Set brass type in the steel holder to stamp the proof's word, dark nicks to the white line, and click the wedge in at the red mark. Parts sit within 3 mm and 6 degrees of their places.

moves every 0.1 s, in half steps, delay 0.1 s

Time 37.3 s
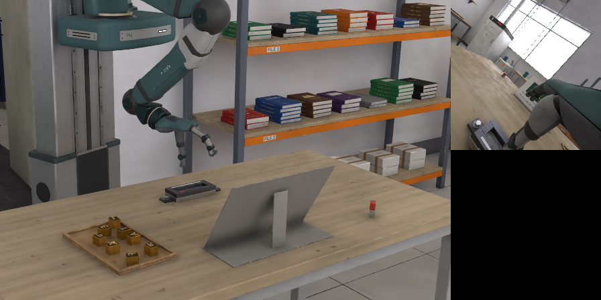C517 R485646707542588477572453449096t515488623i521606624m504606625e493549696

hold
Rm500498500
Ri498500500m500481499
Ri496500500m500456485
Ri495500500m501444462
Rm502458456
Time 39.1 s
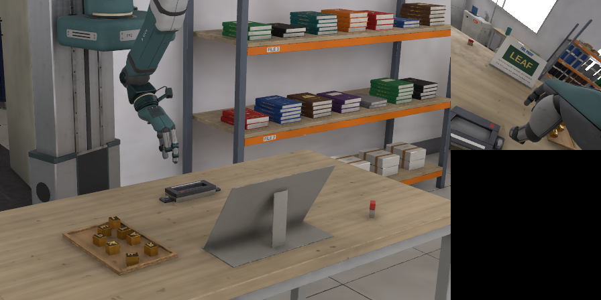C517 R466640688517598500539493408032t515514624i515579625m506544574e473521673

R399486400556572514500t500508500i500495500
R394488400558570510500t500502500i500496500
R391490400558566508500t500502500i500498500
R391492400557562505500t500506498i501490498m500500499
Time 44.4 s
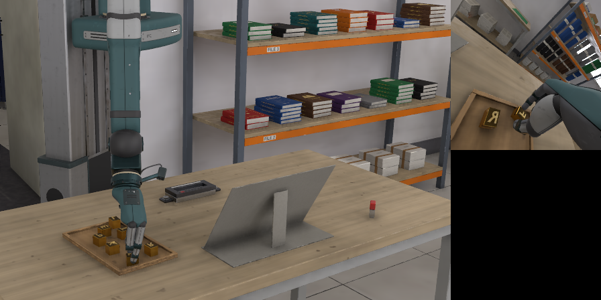C517 R456665595491600498526500403014t515526625i515568625m506543574e445530654

Rt500505500i500495500
Rt500505500i500495500
Rt500502500i500499500
Rt500504499i500496499m500500499
R500502500499498501500i501495498m500500497
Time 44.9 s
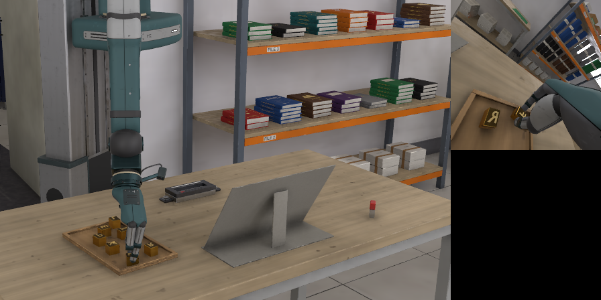C517 R457665595491600498526500403007t515531625i515564626m506543575e445530654

R501502501497488509500t500506498i501493498
R503502503495476517500m500500497
R504502504489464526500m500500497
R506504506485454533500m500500497
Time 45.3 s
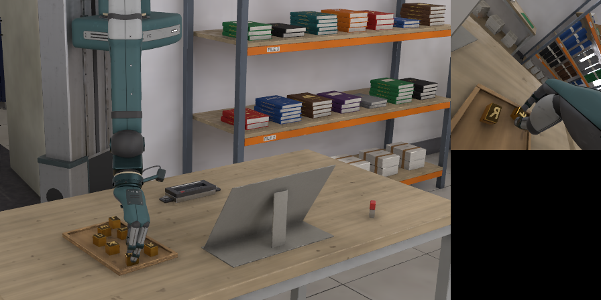C517 R456665595484598493537500407006t515532624i515562625m506544571e446530654

R506504506478450537500
R504506507474450539500m500500498
R503506508470454537500
R503506508465460536500
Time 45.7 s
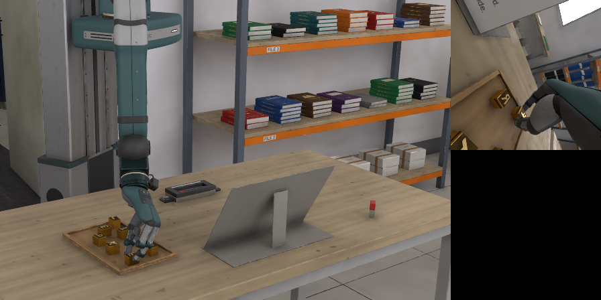C517 R457665595465588468567500426006t515532624i515562625m507544568e448532655

R503506508467468529500
R502506507473478522500
R500504503486488512500
hold
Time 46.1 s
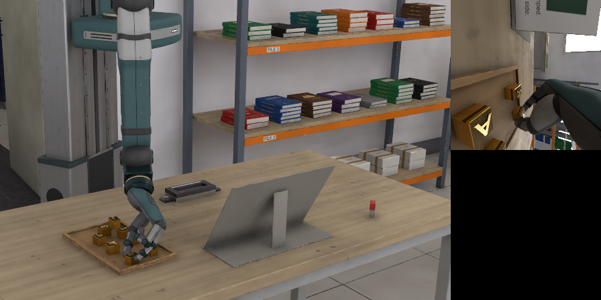C517 R457666595459571443581500442006t515532624i515563625m507544568e450538655

hold
R500500500t501504499i501496499
Rt500501500i500499500
R500498500t500499500i500501500
R500496500499500499500t500497500i500503500
R500486500500504494500t500495500i500505500
R500476500503510486500t500493500i500507500m500500502
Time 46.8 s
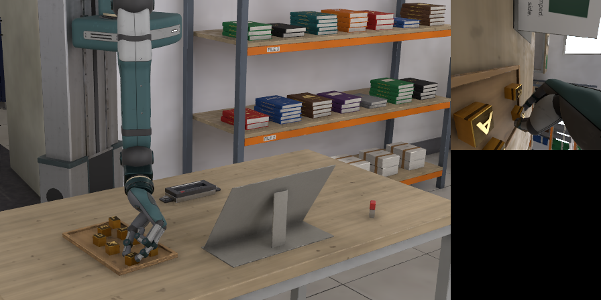C517 R457665595459571442582500442009t515530624i516564626m507544568e450538655

R499472499508526466500t500495500i499505500m500499503
R497476497512540447500m500499504
R496482499512548436500m500499503
R496486501512552433500m500500502
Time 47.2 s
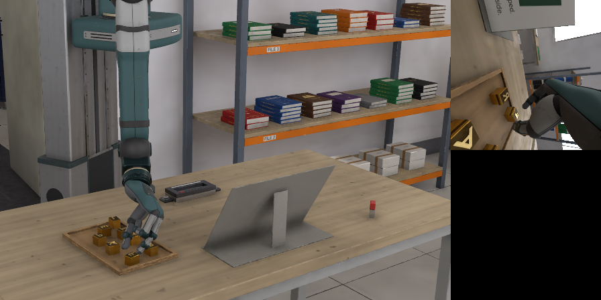C517 R457661596467582453569486429018t515524624i515570626m507543571e449533655

R494488500513554432500i500499500m500501502
R494492500512554430500
R493494502510554432500
R494496503510554432500m500500501
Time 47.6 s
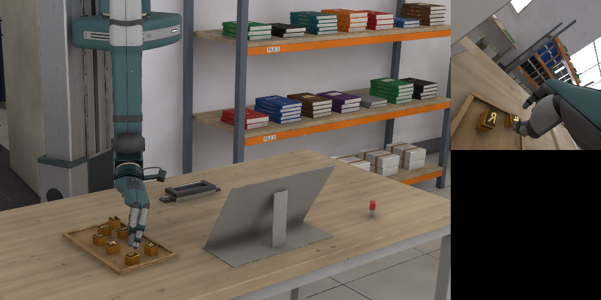C517 R457659596497595468525470408018t515524624i515570626m507543573e446530654

R493498504510554432500
R493502504510554432500
R494504506509552433500
R494504506507548435500
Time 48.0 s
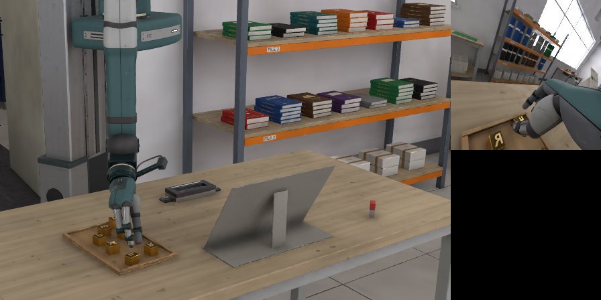C517 R458658597532590470474478406018t515524624i515570626m507543574e443531654

R496504504505538449500
R496506504504528465500
R497506503502514480500
hold
